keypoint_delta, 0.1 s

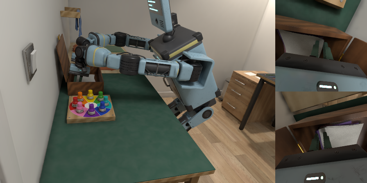R -374 506 1246, -20 98 -5, 94 20 26, 15. L -317 506 1030, -20 98 -5, -95 -21 -25, 15. Base. Camera 551, 5 44 89, 99 -11 0

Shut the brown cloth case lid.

R497501499494498498494500498 L497501500493498498493500497 B500500500
